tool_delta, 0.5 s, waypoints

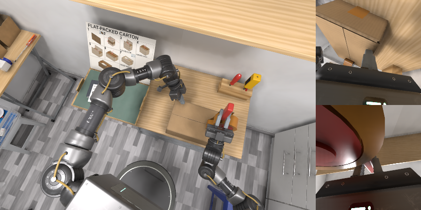R 291 711 216, 19 -57 80, -95 11 30, 22. L 143 916 343, 41 83 -38, 29 28 92, 0. Base. Camera 1046, 1 94 33, 100 -1 0

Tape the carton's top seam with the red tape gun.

R503582500483500475478 L505503509500501500501 B500500500
